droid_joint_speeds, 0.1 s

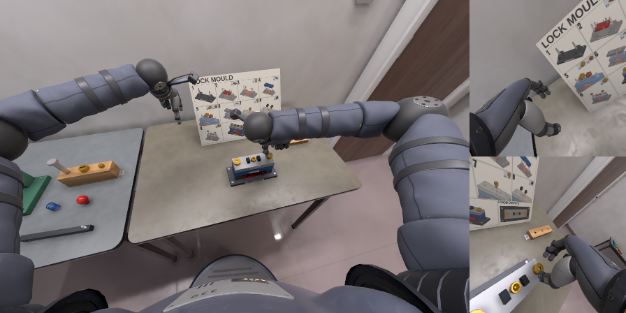R joints 91 32 -99 116 56 -111 130, 503 -167 136, 6 -8 -100, 63 -77 10, 30, tips 15 24 124, 23 70 125, 6 69 125, -10 40 66, -22 39 59. L joints 95 37 -92 88 60 -74 66, 661 178 193, 1 0 -100, -99 -17 -1, 67, tips 15 -6 124, 24 -88 125, 7 -88 125, -10 -40 66, -22 -39 60. Torso joints 599. Camera 127 -5 565, 63 -5 -77, -7 -100 0

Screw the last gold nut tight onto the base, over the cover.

[0.69, 0.39, -0.42, 0.02, 0.39, 0.59, -0.42, 0.69, 0.000, 0.000, 0.000, 0.000, 0.000, 0.000, 0.000, 0.000, 0.000, 0.000, 0.000, 0.000, 0.000, 0.000, 0.000, 0.01, 0.00, 0.00, 0.00, 0.01, -0.01, -0.01, 0.30, 0.000, 0.000, 0.000, 0.000, 0.000, 0.000, 0.000, 0.000, 0.000, 0.000, 0.000, 0.000, 0.000, 0.000, 0.000, -0.008]
